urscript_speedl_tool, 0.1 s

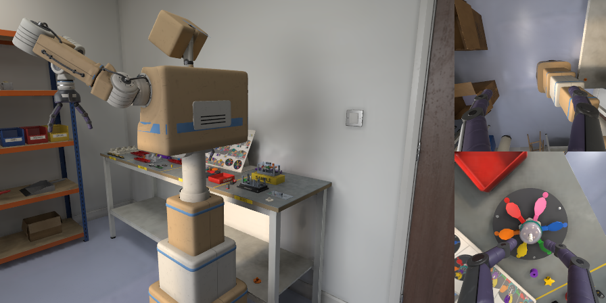R -147 401 1840, 0 100 0, -99 0 -10, 45, tips 0 -31 146, 0 31 146. L -623 120 1163, 0 100 0, 70 0 72, 126, tips 0 75 146, 0 -74 147. Base. Camera 501, 0 19 98, 100 1 0

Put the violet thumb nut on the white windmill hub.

speedl(in_tool([-0.002, -0.002, -0.045, 0.00, 0.00, 0.00]), a=5) # right
rq_move(179) # right
set_thumb([0.000, 0.022, -0.001]) # right
set_index([0.000, -0.026, 0.000]) # right
speedl(in_tool([0.000, 0.000, 0.000, 0.00, 0.00, 0.00]), a=5) # left
rq_move(0) # left
set_thumb([0.000, 0.000, 0.000]) # left
set_index([0.000, 0.000, 0.000]) # left
set_base([0.000, 0.000, 0.00])
